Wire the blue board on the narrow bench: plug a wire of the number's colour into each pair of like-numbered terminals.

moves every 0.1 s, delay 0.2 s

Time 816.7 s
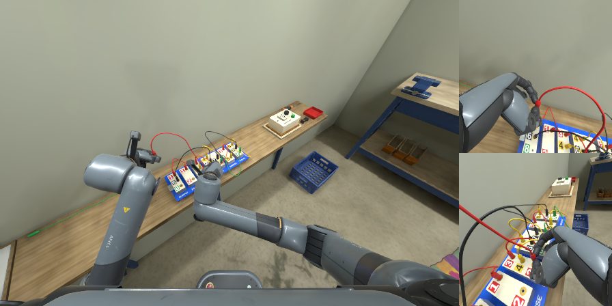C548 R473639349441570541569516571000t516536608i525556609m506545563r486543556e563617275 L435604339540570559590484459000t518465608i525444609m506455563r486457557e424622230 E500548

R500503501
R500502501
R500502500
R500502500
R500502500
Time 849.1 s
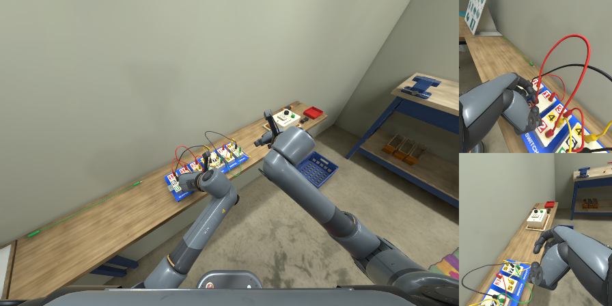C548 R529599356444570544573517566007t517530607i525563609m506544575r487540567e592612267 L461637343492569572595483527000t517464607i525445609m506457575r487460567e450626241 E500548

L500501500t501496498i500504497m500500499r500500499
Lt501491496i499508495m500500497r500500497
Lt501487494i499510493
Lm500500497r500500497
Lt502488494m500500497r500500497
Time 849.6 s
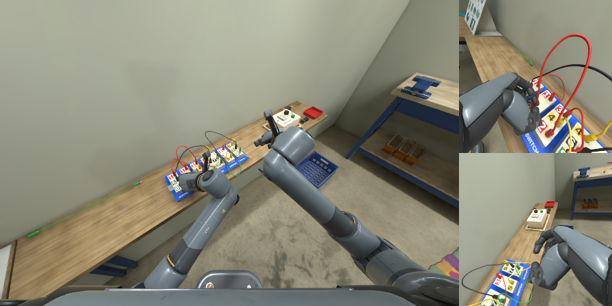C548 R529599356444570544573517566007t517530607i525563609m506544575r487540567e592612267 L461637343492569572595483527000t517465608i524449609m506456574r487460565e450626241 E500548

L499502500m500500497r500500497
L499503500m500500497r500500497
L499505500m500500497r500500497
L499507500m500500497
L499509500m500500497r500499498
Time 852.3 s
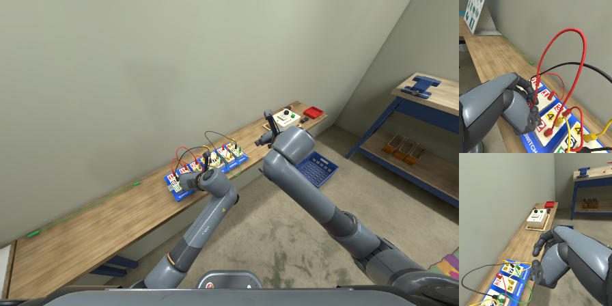C548 R529598356444570544573517566000t517534607i525556609m506544575r487540567e592612267 L461638344492570571595483527000t517465607i525444608m506456569r487459561e450626242 E500548

Rt501500500i500499500m500501500r500500499 Lm500500501
Rt501504499i500497499m500500499r500500499 Lm500500501r500500501
Rt499501501i500502501m500500501r500500501
L500499499
L500498494
L501494488
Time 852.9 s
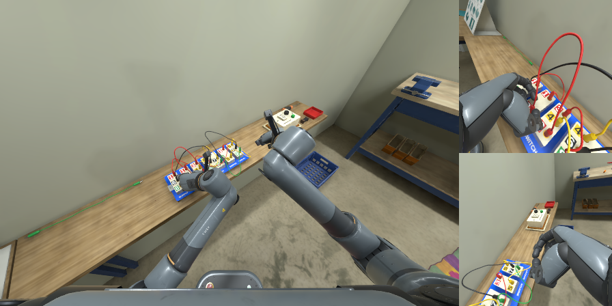C548 R529599356444570545573517566000t518538607i524553608m506544574r487540566e592612267 L461638344492569572595483527007t517470607i525437609m506456575r487460567e450626242 E500548

L502486482
R499501499 L502477479
R495505498500501500500 L502466482
R489511496500502500500 L502457487e503500508
R481519493500503500500 L499453492500502501500
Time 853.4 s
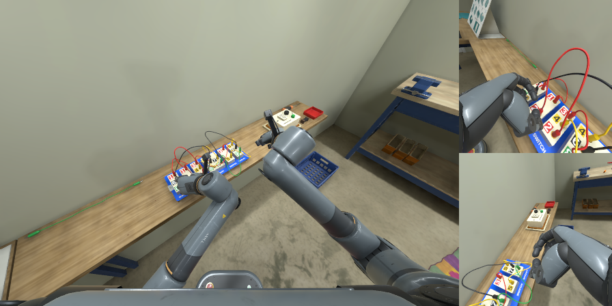C548 R529599356444570545573517566000t517537607i525555609m506544575r487540567e592612267 L462632337492569572595483526007t517470607i525437609m506456575r487460567e450626237 E500548

R475526492500504500500 L495453496500505500500
R470532489500505500500 L486458505499510500500
R466535488501506500500e482510495 L477465514499516500500
R464537489501508500500e477510498 L471476522500521500500
R464538492500511500500e469510501 L468486527500522500500
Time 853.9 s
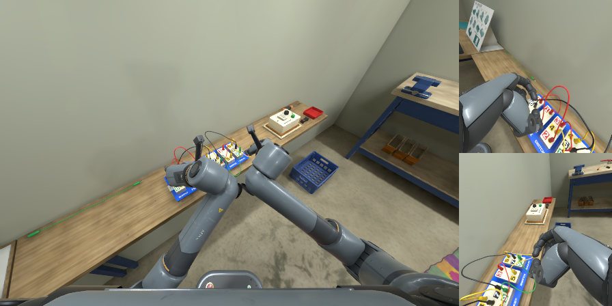C548 R518610352447570548577517561000t517537607i525555609m506544575r487540567e586616264 L459609334498570571597483519007t517470607i525437609m506456575r487460567e450626244 E500548

R464539496500515500500e460510503 L468491529500523500500e466497505
R465538500500519500500e453508505 L469492528500522500500e464495506
R469534502500520500500e452504507 L471493525501520500500e471495505
R474528503500518500500 L475495522500517500500e480495505
R482520502500514500500 L482497517500513500500e486496505
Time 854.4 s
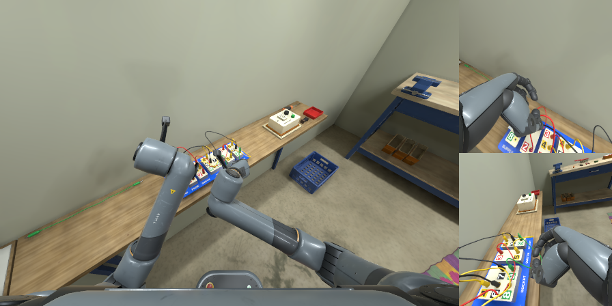C548 R500630349461570560590516541000t517537607i525555609m506544575r487540567e568621265 L445600347526571566596483479007t517470607i525437609m506456575r487460567e436624248 E500548

R488513501500509501500 L489498512500509500500
R495507501500505500500 L494499506
L498499502501501500500
hold
L501500499500500500500
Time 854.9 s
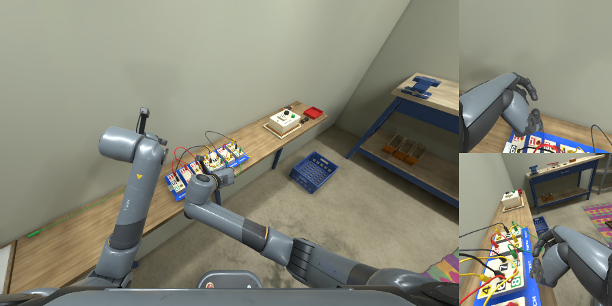C548 R492640350475570568597516519000t517537607i525555609m506544575r487540567e552620267 L436598354540571558590484459007t517470607i525437609m506456575r487460567e429622251 E500548

hold
hold
R496504503t501502500i500498500
R493506507500500501500t500505500i499495500
R490506510
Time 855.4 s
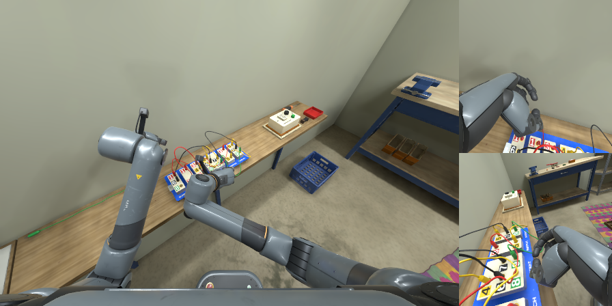C548 R492640350476570567597516519000t517537607i525555609m506544575r487540567e552620267 L436598354540571559590484459007t517470607i525437609m506456575r487460567e429622250 E500548

R490506511t500501499i500499499
R489504511500499500500t501502499i500498499m500500498r500500498e493493513
R489501511t501503499m500500497r500500497e497490519
R489500512i500497499m500500497r500500497e497488521 L500500500
R490500512m500500497r500500497e495488520
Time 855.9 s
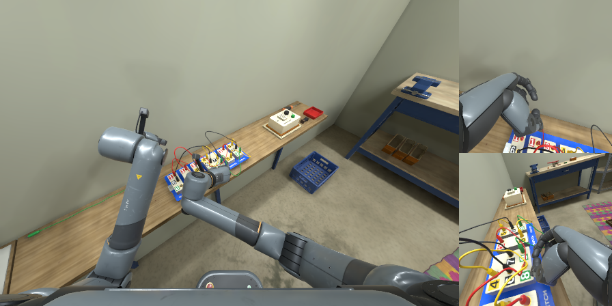C548 R486643355475569567597517519000t517540607i524552609m506544575r487540566e547618271 L436598354540571559590484459007t517470607i525437609m506456575r487460567e429622250 E500548

R490500511t501506497i500494497m500500497e494489517
R491499510t502510495i499491494m500500497r500500497e493491513
R494499506t502511494i499490493m500500497r500500497e495495507
Rm500500497
Rm500500497r500501497
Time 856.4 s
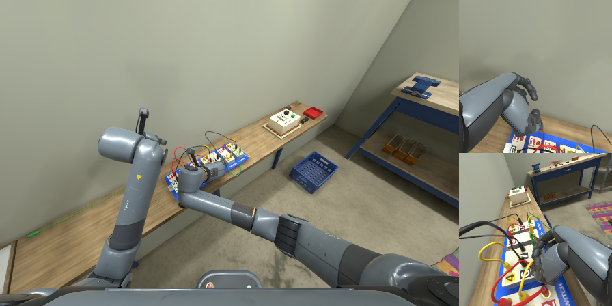C548 R481643361475569567597516519000t517542607i524551609m506544570r487541562e544612280 L436599354540571559590484459007t517470607i525437609m506456575r487460567e429622250 E500548

Ri499491494m500500497
R501500499m500500497r500501498
R506500494m500501498r500501499
R512498488m500501498r500501499
R518495481500501500500r500501499
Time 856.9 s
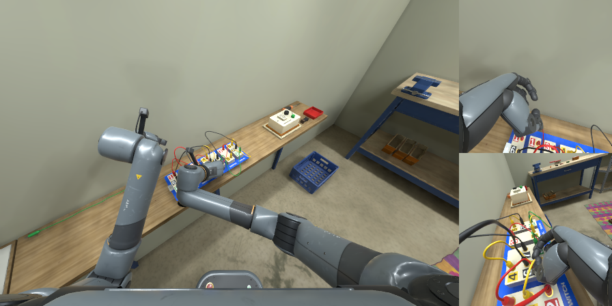C548 R480643361474569567597517520000t516543607i524550608m506544565r487542558e544612281 L436598354540571559590484459007t517470607i525437609m506456575r487460567e429622250 E500548

R521491478
R518489480
R513489486
R506494493e508501500
Re503499502
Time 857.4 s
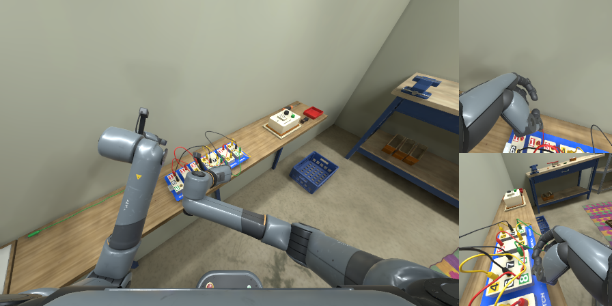C548 R489640352475569567597517519000t516543607i524550608m506545563r486543556e553617275 L436598354540571559590484459007t517470607i525437609m506456575r487460567e429622251 E500548

Rt502504497i500495497m500501498r500501498
R500500500t501499500i500500499
R501498500m500500501r500500501
R504493500500498500500t501496500i500504500m500499504r500499503
R509486500500496500500t500490501i501510501m500498507r500499506
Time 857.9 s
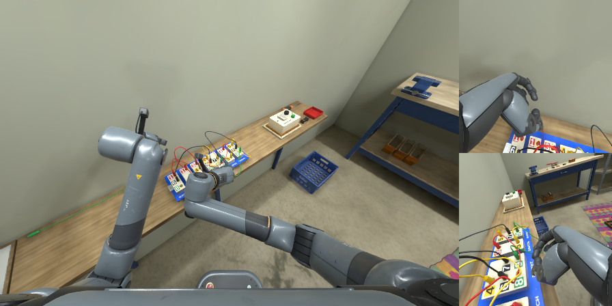C548 R491638351475570567597516519000t516542607i524551608m506546562r486544555e555617275 L436598354540571559590484459007t517470607i525437609m506456575r487460567e429622250 E500548

R516476500500493500500t500487500i501513501m500497509r500499507
R521468500500489499500m500499509e525500497
R524462501499486496500t501494500r500499505e521503490
R526460504498484492500t501498500r500499504e518502493 L501500500
R522466507497483487500r500499503 L503500500
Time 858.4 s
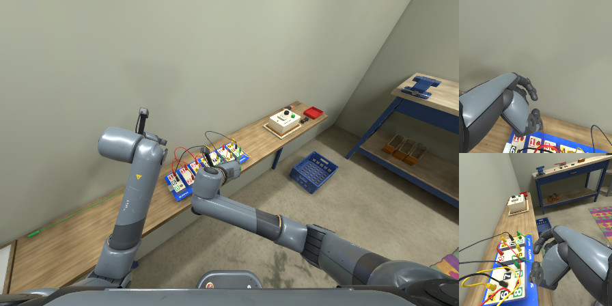C548 R497628351468570564594516529007t516529607i525564609m506543572r487542563e564617274 L436598354540571559590484459007t517470607i525437609m506456575r487460567e429622250 E500548

R517475510497483483500 L506500502
R514480512497484481500t500501501i500499500 L510500503
R513483512496484481500 L513500503
R512483511496484481500t500501500 L518498503
R512483511497485481500 L521498504501500500500
